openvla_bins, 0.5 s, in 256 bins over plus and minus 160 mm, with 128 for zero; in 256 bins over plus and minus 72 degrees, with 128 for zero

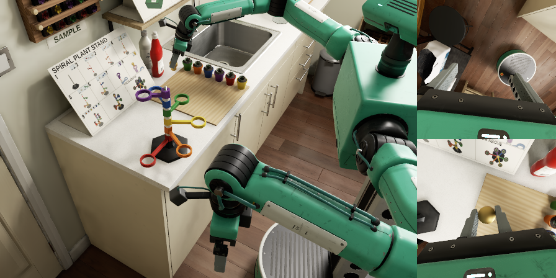R -146 -315 1460, -37 67 65, 2 -69 72, 33. L 33 204 723, -2 73 69, 18 -67 72, 110. Base. Camera 979, 3 -73 -69

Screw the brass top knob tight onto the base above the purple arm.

129 125 18 130 75 78 1 128 128 128 128 128 128 255 128 128 128
